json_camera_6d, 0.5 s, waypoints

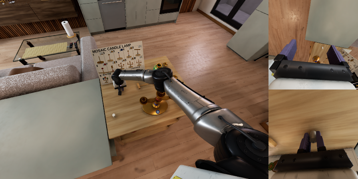R -115 -5 862, 0 54 84, -96 25 -16, 20. L -405 235 216, 0 54 84, -35 -79 51, 94. Base. Camera 754, 0 -54 -84
{"right": {"position": [-0.115, -0.005, 0.862], "rotation": [0.292, 0.806, -0.515, -0.956, 0.246, -0.158], "gripper": 0.020}, "left": {"position": [-0.405, 0.235, 0.216], "rotation": [-0.937, 0.293, -0.188, -0.348, -0.790, 0.505], "gripper": 0.094}, "base": [0.000, 0.000, 0.000]}

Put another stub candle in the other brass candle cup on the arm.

{"right": {"position": [-0.114, -0.015, 0.847], "rotation": [0.293, 0.806, -0.515, -0.956, 0.246, -0.158], "gripper": 0.000}, "left": {"position": [-0.405, 0.235, 0.216], "rotation": [-0.939, 0.290, -0.184, -0.344, -0.792, 0.505], "gripper": 0.094}, "base": [0.000, 0.000, 0.000]}
